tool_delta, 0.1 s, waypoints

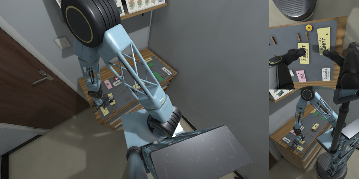R -279 831 319, 1 100 0, -91 1 -42, 53, tips 0 -39 163, 30 116 164, 0 38 164, -30 125 156. Base. Camera 1736, 0 86 50, 100 0 0

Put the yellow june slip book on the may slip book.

R510549518499500480499t500500500i500506495m500500500 B500500501
